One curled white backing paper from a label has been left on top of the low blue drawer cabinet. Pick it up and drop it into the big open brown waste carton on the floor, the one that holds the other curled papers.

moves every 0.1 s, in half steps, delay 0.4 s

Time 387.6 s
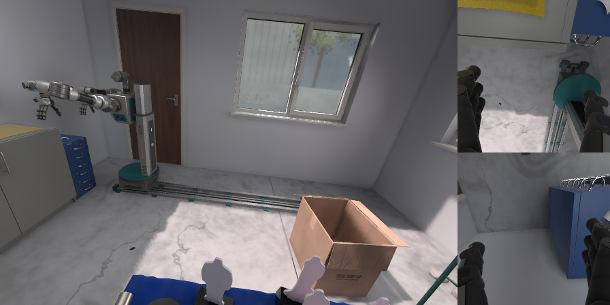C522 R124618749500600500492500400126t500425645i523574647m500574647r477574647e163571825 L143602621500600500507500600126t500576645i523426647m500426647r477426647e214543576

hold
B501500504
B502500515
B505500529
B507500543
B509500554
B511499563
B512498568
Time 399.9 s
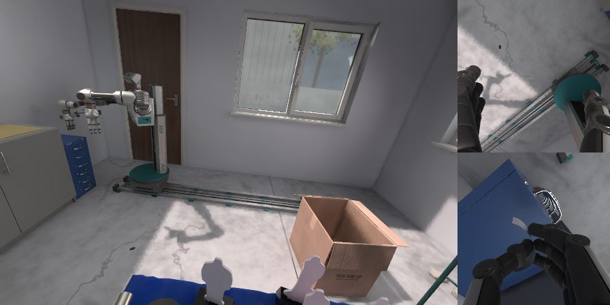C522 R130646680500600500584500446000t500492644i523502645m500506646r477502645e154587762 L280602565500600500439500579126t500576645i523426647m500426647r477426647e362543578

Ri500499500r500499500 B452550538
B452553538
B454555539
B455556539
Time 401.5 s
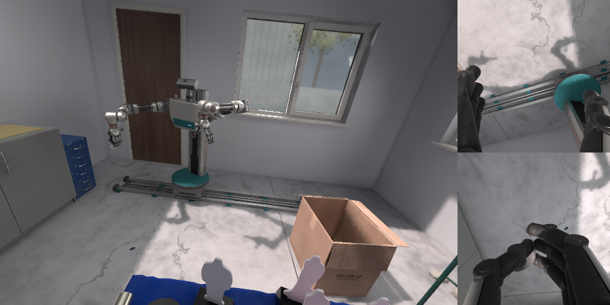C522 R288646599500600500599500490000t500492644i523502645m500506647r477501645e273587683 L474602564500600500410500544126t500576645i523426647m500426647r477426647e541543612

B487542525
B488538523
B490534520
B493530517
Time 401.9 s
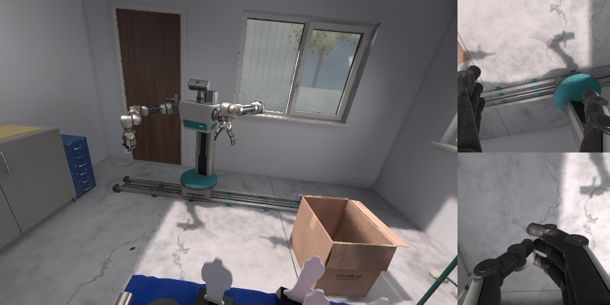C522 R322646586500600500600500499000t500492644i523502645m500506646r477501645e299587668 L510602567500600500406500535126t500576645i523426647m500426647r477426647e573543622

B494525515
B495521513
B496517510
B497512507
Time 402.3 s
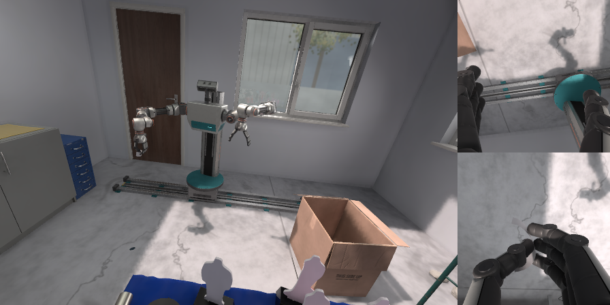C522 R347646577500600500600500505000t500492644i523502645m500506646r477501645e318587658 L536602571500600500404500529126t500576645i523426647m500426647r477426647e595543629

B499508505
hold
B499502502
B499505503
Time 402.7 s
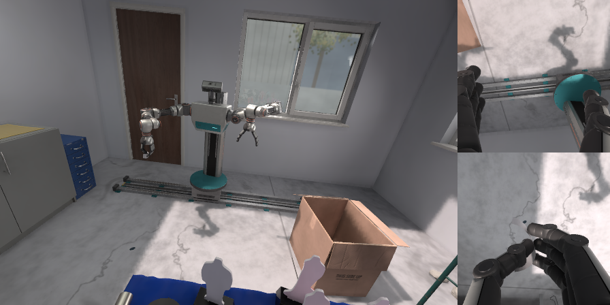C522 R359646573500600500600500509000t500492644i523502645m500506646r477501645e328587653 L548602573500600500403500526126t500576645i523426647m500426647r477426647e605543633

B498511506
B497516510
B497521513
B495525515
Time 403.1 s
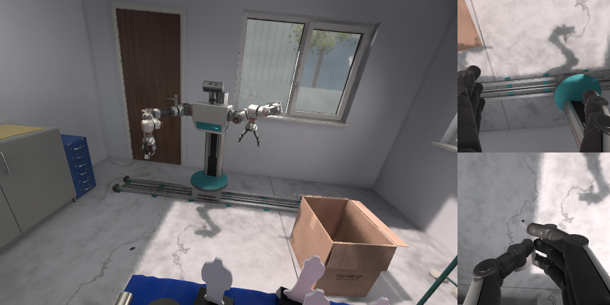C522 R362646572500600500600500509000t500492644i523502645m500506646r477501645e330587651 L551601573500600500403500525126t500576645i523426647m500426647r477426647e608543634

B495529517
B496533520
B495538523
B494542525
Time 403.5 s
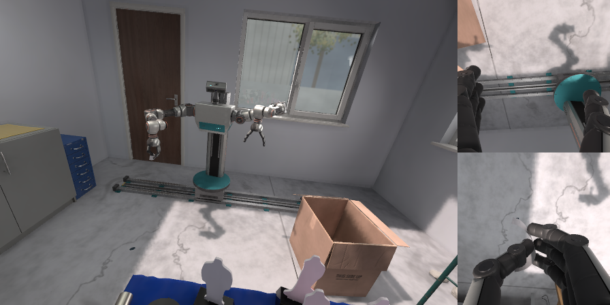C522 R376646567500600500599500513000t500492644i523502645m500506646r477501645e342587646 L565602575500600500402500522126t500576645i523426647m500426647r477426647e619543639

B495546527
B497550529
B497554531
B498557533
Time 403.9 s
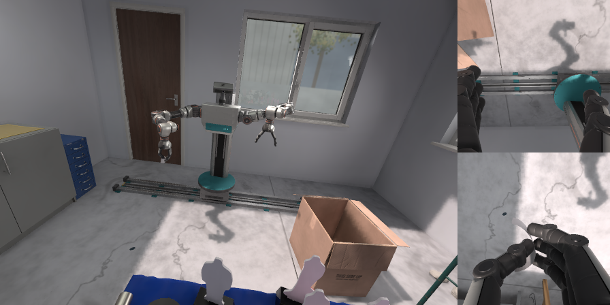C522 R403646559500600500598500520000t500492644i523502645m500506646r477501645e363587635 L590602580500600500401500515126t500576645i523426647m500426647r477426647e640543647

B499560535
B501563536
B503565537
B505567538
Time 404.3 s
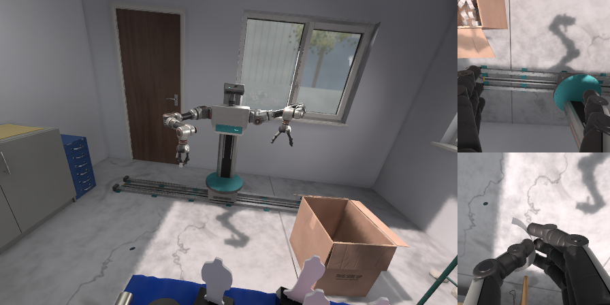C522 R441646548500600500596500529000t500492644i523502645m500506646r477501645e394587620 L626602588500600500400500505126t500576645i523426647m500426647r477426647e669543659

B507569539
B509571539
B512571539
B514571540
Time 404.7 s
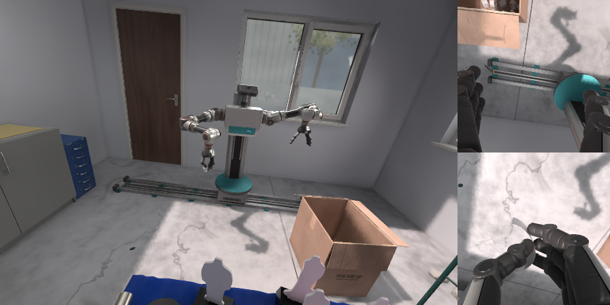C522 R489646538500600500592500540000t500492644i523502645m500506646r477501645e434587604 L668602599500600500400500494126t500576645i523426647m500426647r477426647e703543675

B516570540
B518569540
B520568540
B522567539
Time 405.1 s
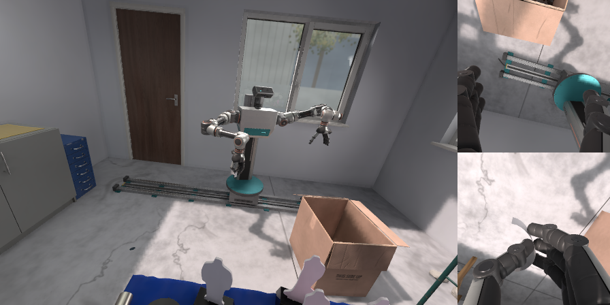C522 R542646530500600500586500551000t500492644i523502645m500506646r477501645e479587588 L712602612500600500402500481126t500576645i523426647m500426647r477426647e737543692

B524564538
B525561537
B525558536
B526555534
